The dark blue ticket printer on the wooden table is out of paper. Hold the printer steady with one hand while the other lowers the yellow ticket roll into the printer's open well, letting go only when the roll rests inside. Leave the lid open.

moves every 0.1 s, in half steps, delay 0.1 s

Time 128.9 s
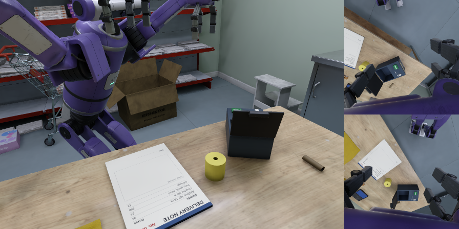C529 R468517411500600500538500593128e397486376 L525531459500600500538500593128e526491540

hold
R498504495 L502502499
R491512484500502500494 L506506499498500501495
R481526467500504500500 L512512497494498501500
R471538447500504500493 L518518496492498502494
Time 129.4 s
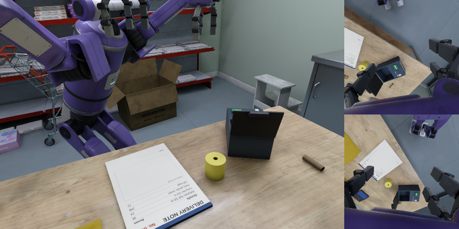C529 R465520407500600500539500592122e396491372 L526533458500600498537502593123e527493541

R472536449500504500500 L520518495492498502500
R482526464500504500500 L515516495494498501500
R488516479 L511510499496498500500
R488514483499502503500 L510510502496498500500
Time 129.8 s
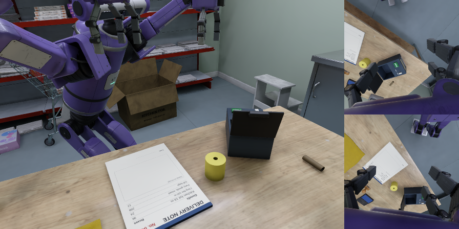C529 R461526398501600500542499591116e395505363 L530536458499600493536507593118e528495544

R489514481e490518492 L509510500496498502500
R490514478498502501500e481510498 L510510498496500502500
R489512481e479510498 L510510498496500500500
R490514483500502500494e480510500 L510510498494498501493
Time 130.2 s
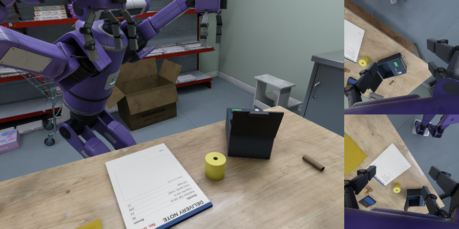C529 R458530394500600500543500590116e392509361 L532539457498599490535510593118e529497546

R490518478500504500500e468504508 L513514499495498502500
R489526470e450490521 L518516496492498502500
R489528466500504500500e441478534 L521518497492498502500
R489528466500504500500e447474538 L519518498492498502500
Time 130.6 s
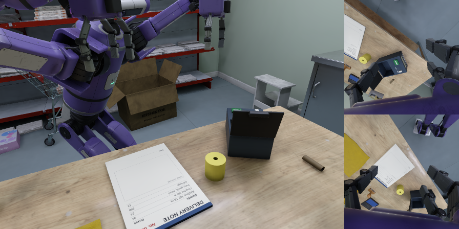C529 R456535388500600500545499589110e382507365 L535542457497599484534516593111e530500548

R496534462498506501495e460484529 L523524496490496502494
R514550449498510501500 L532532492486496502500
R537562441500512500497 L542542490482496504492
R561560450499512498500 L545546488480494505500e505528526
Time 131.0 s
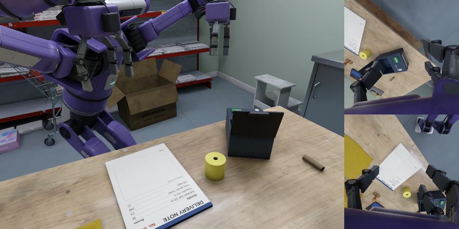C529 R459545377500600501551500586103e378506368 L542549455495596474531526591099e532506553

R579554466497512499500 L543546489480494505492
R591546478498512501500 L541546488480494505500
R596542485500510500497 L541546488480494505493
R597542486499510498500 L539548484481494506500
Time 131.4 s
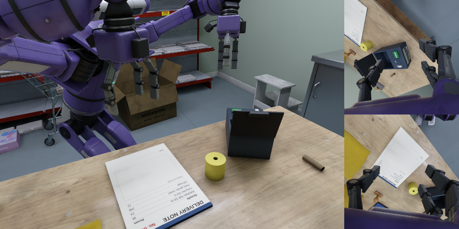C529 R478556371499600501559500581100e399519355 L551560452493591460525541588085e533514558

R596544489499510498500e606578467 L537548485481496506493
R595544492499510498500e602562482 L536548483480496505500
R593546493499508498500e592544493 L536548482478494506492
R592554493499508498500e580530501 L532548479479494507500
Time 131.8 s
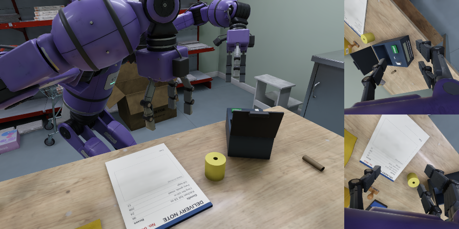C529 R499566368499600501564500577099e422533350 L560570448490584446520555581071e535522560

R589558497499508498497e571524505 L529548478481496506493
R583562499e566526505 L527546477482496504500
R578566502498504496500e561536509 L524542480485496505497
R568568504 L517534484486496504500
